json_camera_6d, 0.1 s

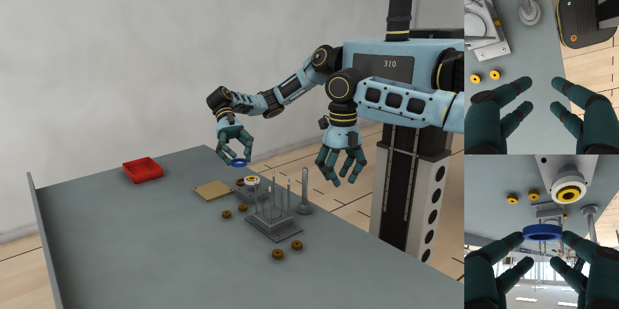R 19 6 1027, 27 84 -47, 95 -16 26, 43, tips 18 -28 131, 19 31 131, -19 19 129, -19 -18 129. L 259 53 835, 6 93 37, 95 -17 26, 23, tips 18 19 131, 19 -19 131, -19 -19 131, -19 19 131. Base. Camera 530, -6 -93 -37
{"right": {"position": [0.019, 0.006, 1.027], "rotation": [-0.143, 0.518, 0.843, 0.952, -0.161, 0.260], "gripper": 0.043, "thumb": [0.018, -0.028, 0.131], "index": [0.019, 0.031, 0.131], "middle": [-0.019, 0.019, 0.129], "ring": [-0.019, -0.018, 0.129]}, "left": {"position": [0.259, 0.053, 0.835], "rotation": [-0.305, -0.334, 0.892, 0.950, -0.170, 0.262], "gripper": 0.023, "thumb": [0.018, 0.019, 0.131], "index": [0.019, -0.019, 0.131], "middle": [-0.019, -0.019, 0.131], "ring": [-0.019, 0.019, 0.131]}, "base": [0.000, 0.000, 0.000]}

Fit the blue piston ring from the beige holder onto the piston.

{"right": {"position": [0.079, -0.001, 0.989], "rotation": [-0.140, 0.526, 0.839, 0.950, -0.168, 0.264], "gripper": 0.028, "thumb": [0.018, -0.020, 0.129], "index": [0.020, 0.016, 0.128], "middle": [-0.019, 0.018, 0.129], "ring": [-0.019, -0.015, 0.129]}, "left": {"position": [0.259, 0.053, 0.834], "rotation": [-0.305, -0.334, 0.892, 0.950, -0.169, 0.262], "gripper": 0.023, "thumb": [0.018, 0.019, 0.131], "index": [0.019, -0.019, 0.131], "middle": [-0.019, -0.019, 0.131], "ring": [-0.019, 0.019, 0.131]}, "base": [0.000, 0.000, 0.000]}
